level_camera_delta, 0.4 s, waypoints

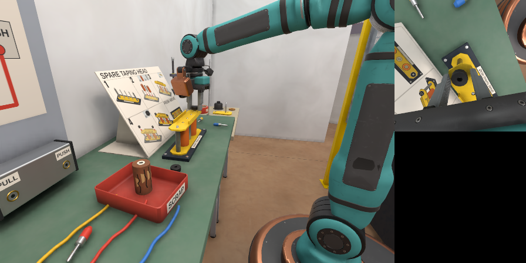R -10 186 794, 0 100 0, 84 0 -54, 38. Camera 303, 0 35 94, 100 0 0

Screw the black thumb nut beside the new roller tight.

R500500500499393499500
